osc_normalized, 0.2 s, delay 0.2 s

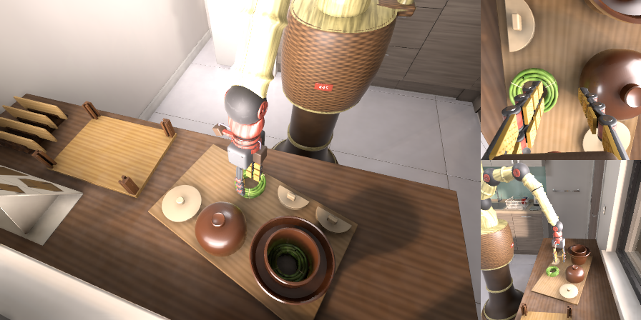R 625 -157 940, 6 -1 -100, 96 -26 6, 52. Base. Camera 948 -37 1536, -53 -22 -82, -30 95 -7

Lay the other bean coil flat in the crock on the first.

[-0.031, -0.028, -0.072, 0.008, 0.011, -0.023, 0.22, 0.000, 0.000, 0.000]
